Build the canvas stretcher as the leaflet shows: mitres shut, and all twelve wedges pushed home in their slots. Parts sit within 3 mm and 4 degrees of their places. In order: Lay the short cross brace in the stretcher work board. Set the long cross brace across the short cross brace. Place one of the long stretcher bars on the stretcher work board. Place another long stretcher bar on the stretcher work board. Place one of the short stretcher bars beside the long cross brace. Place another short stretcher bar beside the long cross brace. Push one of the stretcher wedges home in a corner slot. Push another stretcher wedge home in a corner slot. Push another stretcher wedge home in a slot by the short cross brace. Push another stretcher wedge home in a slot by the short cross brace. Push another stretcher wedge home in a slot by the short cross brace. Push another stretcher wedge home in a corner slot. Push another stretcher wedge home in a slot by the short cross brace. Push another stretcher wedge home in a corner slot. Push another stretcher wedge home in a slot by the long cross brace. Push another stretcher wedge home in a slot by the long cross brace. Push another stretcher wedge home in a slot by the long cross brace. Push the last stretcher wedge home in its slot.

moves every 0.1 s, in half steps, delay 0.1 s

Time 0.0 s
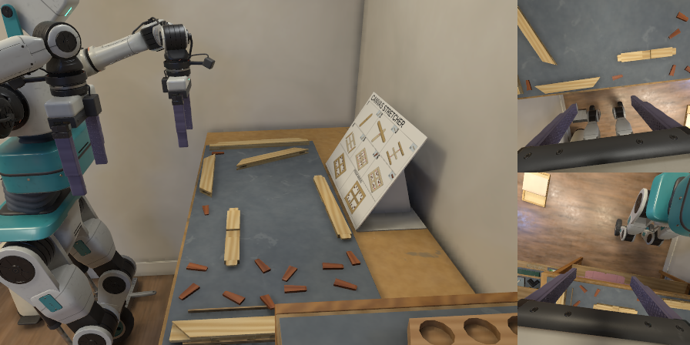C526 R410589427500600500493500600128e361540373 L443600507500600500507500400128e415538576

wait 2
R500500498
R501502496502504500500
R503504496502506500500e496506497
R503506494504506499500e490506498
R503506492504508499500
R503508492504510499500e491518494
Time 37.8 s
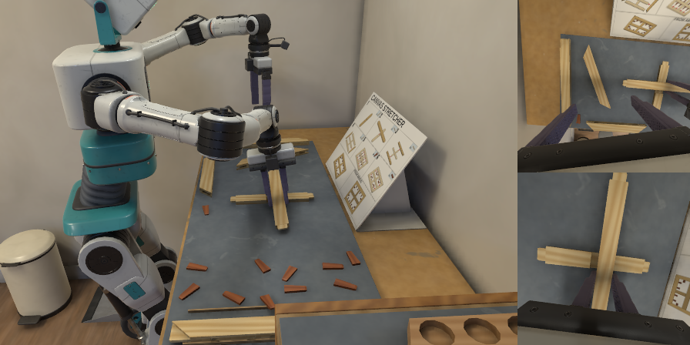C526 R508649495513599502599487504035e478567423 L496600568500600500528500404128e440541617

R482502499500500502500
R488500500499500504500
R494500499500500510500
R496502499499500514500
R498504500499500516500
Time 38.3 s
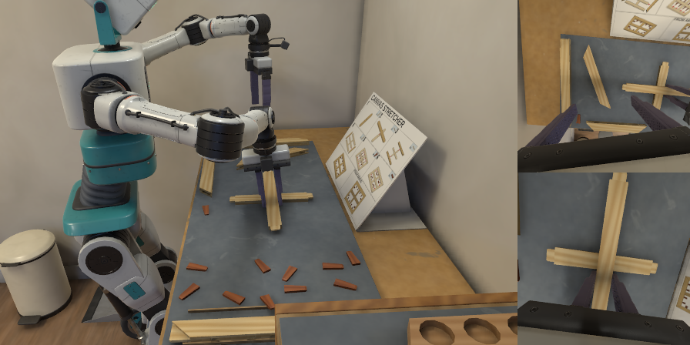C526 R504649494509600501600491504035e478567422 L496600568500600500528500404128e440541617

R500506502499500514500
R500506502501500508500
R500506500
hold
R500502500
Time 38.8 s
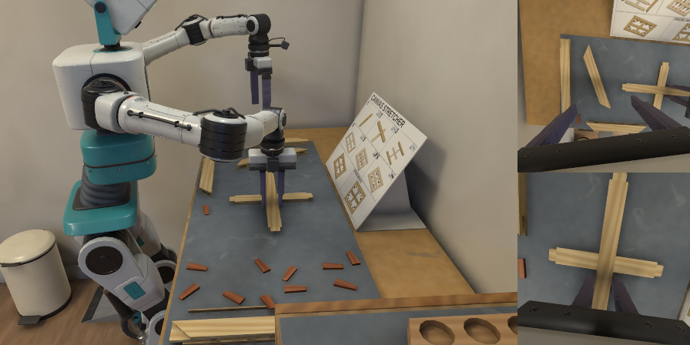C526 R503651494499600501600501504035e479568425 L496600568500600500528500404128e440541617

R500500500
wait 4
R500502500500500500519
hold
hold
hold
R500500500
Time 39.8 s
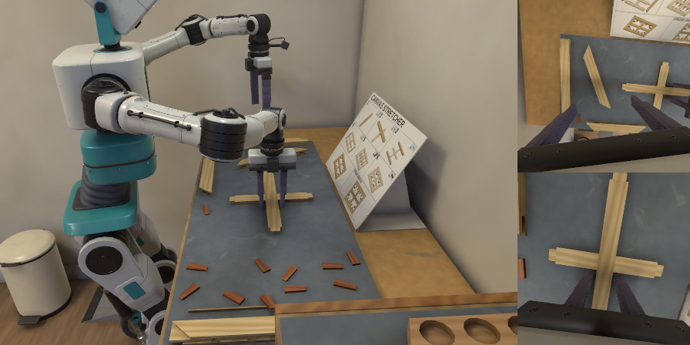C526 R503651494499600501600501504054e479568425 L496600568500600500528500404128e440541617

hold
R500496500
R500488500
R500478498
R501470494500502500500
R501466484500506500500
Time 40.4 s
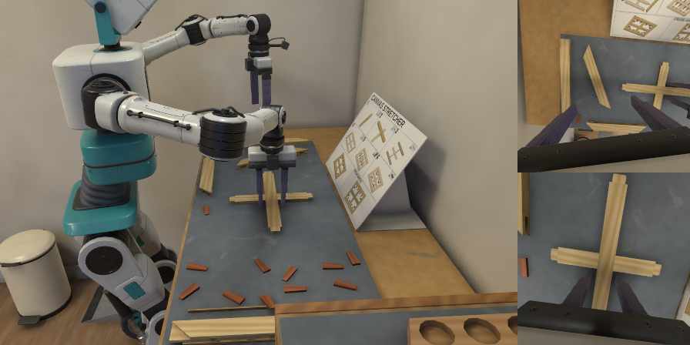C526 R503648494499600501600501504054e479567424 L496600568500600500528500404128e440541617

R500464467500512500500
R500472447500520500500
R499482427500530500500e463484444
R500492413498536502500
R499498404498538502500
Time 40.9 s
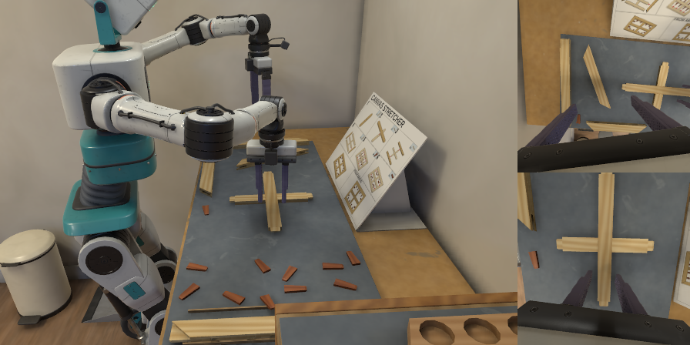C526 R503640482499600501599501488054e473563414 L496600568500600500528500404128e440541617

R498500398500540500500
R498500398500542500500
R500502398498542502500
R500502398498540502500
R498500398498540500500
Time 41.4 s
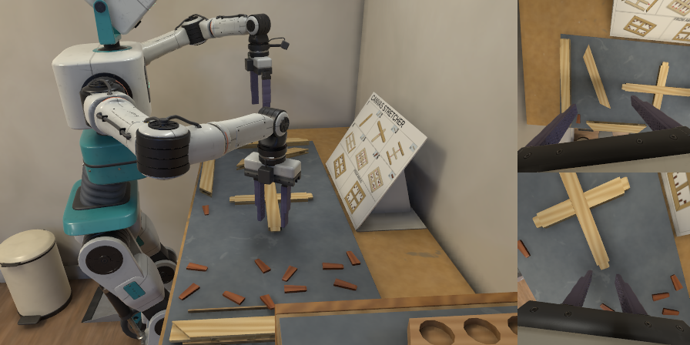C526 R503640455499600501587501451054e455563397 L496600568500600500528500404128e440541617

R498500398498540500500
R500500398498540500500
R500500398498542500500
R498502398498542500500
R498502398500540500500
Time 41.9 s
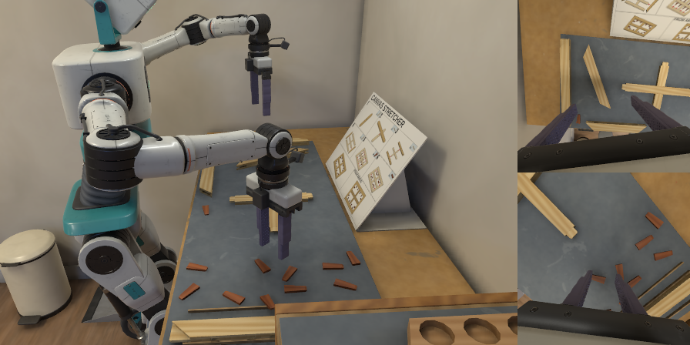C526 R503640426500600501561501421054e439562388 L496600568500600500528500404128e440541617

R500500398500540500500
R500500398498540500500
R500502402498540500500
R501504407498538500500e485504495
R501506419498532500500e492506499
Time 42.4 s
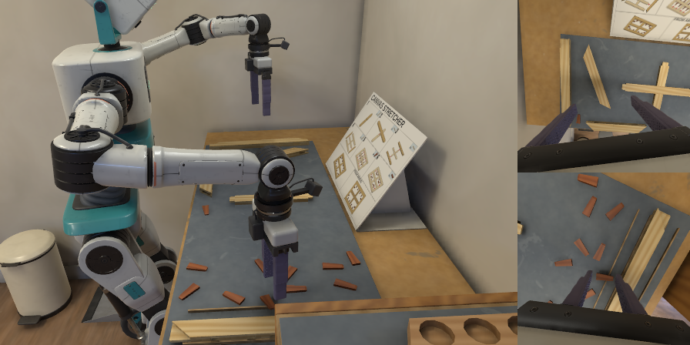C526 R502640398500600501525501403054e429561385 L496600568500600500528500404128e440540617

R499508437498524500500e496502499
R500510457498516500500e500500500
R500510478498508500500e502500500
R499508492498504500500e502500500
Re500500500
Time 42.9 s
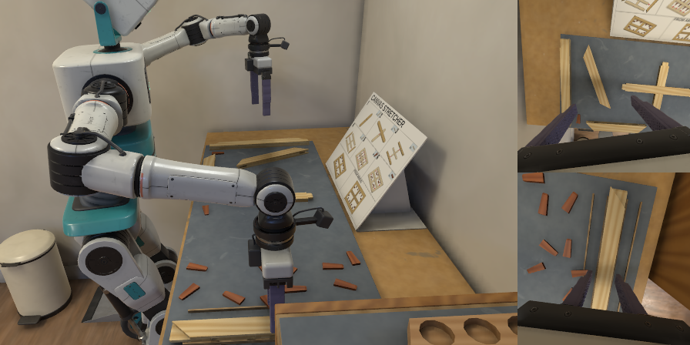C526 R502643382500600501505501400054e428562385 L496600568500600500528500404128e440541617

R500502500500500500500
hold
hold
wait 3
R500500500500500500494
hold
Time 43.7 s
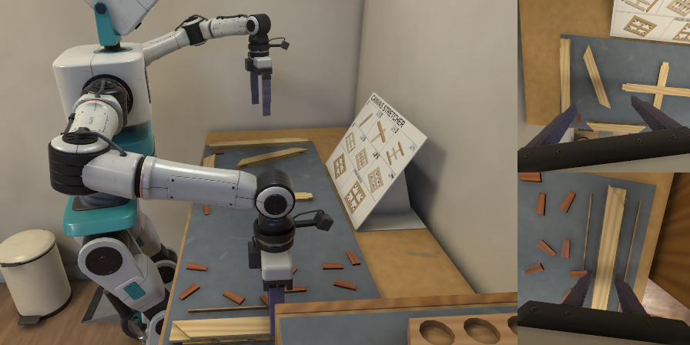C526 R502643382500600500504500400054e428562385 L496600568500600500528500404128e440541617

hold
hold
R500502500
R500506500
R500512500
R500516500
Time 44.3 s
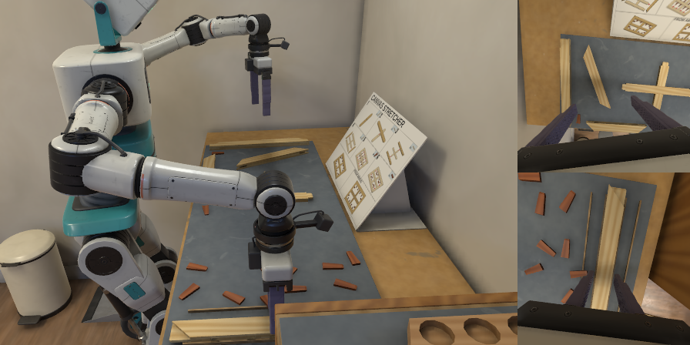C526 R502644382500600500504500400048e428562385 L496600568500600500528500404128e440541617

R500516500
R500514500
R500508500
R500504500
hold
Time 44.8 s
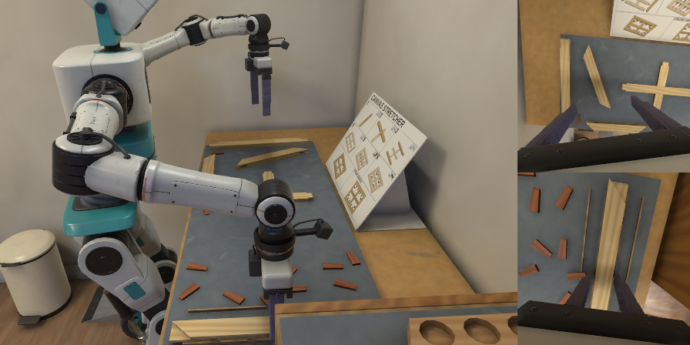C526 R502647382500600500504500400048e429562385 L496600568500600500528500404128e440541617

hold
hold
R500498500500500500460
R500498500500500500460
R502500500500500500460
hold
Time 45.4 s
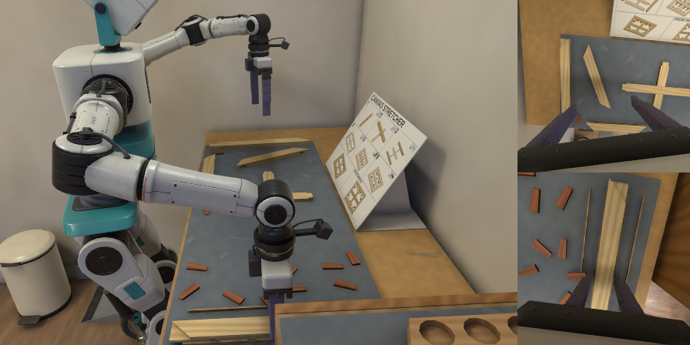C526 R502647382500600500504500400045e429562385 L496600568500600500528500404128e440541617

R500500500500500500461
hold
R500496500
R500488500
R500476502
R501464504500502500500
R506458513500506500500
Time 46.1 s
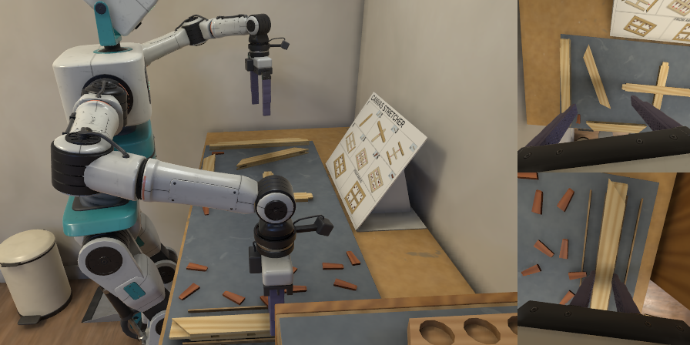C526 R502645382500600500504500400039e429562385 L496600568500600500528500404128e440541617

R509458530500512500500
R517468554500520500500
R523482575500526502500
R528492591500532502500
R531496599500536500500
